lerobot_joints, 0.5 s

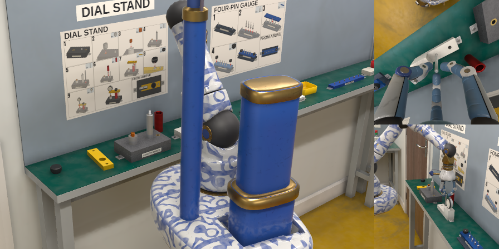R joints -13 33 -43 97 26 61 -82, 506 -150 121, 0 1 -100, 73 68 0, 18, tips 0 -18 146, 15 8 146, -15 8 145. Torso joints 474. Base. Camera -1149 717 895, 81 -41 -42, -44 -90 2
{"j1.pos": -12.9, "j2.pos": 32.7, "j3.pos": -43.3, "j4.pos": 97.0, "j5.pos": 25.5, "j6.pos": 60.9, "j7.pos": -82.0, "grip.pos": 13, "thumb_x.pos": 0.0, "thumb_y.pos": -17.7, "thumb_z.pos": 145.9, "index_x.pos": 14.9, "index_y.pos": 8.5, "index_z.pos": 145.5, "middle_x.pos": -14.7, "middle_y.pos": 8.3, "middle_z.pos": 145.5, "t1.pos": 474.2, "forward.pos": 0.0, "left.pos": 0.0, "turn_left.pos": 0.0}

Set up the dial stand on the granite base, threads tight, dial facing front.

{"j1.pos": -12.7, "j2.pos": 33.0, "j3.pos": -43.0, "j4.pos": 97.2, "j5.pos": 25.8, "j6.pos": 60.4, "j7.pos": -82.2, "grip.pos": 14, "thumb_x.pos": 0.0, "thumb_y.pos": -17.9, "thumb_z.pos": 146.9, "index_x.pos": 15.7, "index_y.pos": 8.6, "index_z.pos": 147.1, "middle_x.pos": -15.2, "middle_y.pos": 9.3, "middle_z.pos": 147.1, "t1.pos": 474.2, "forward.pos": 0.0, "left.pos": 0.0, "turn_left.pos": 0.0}
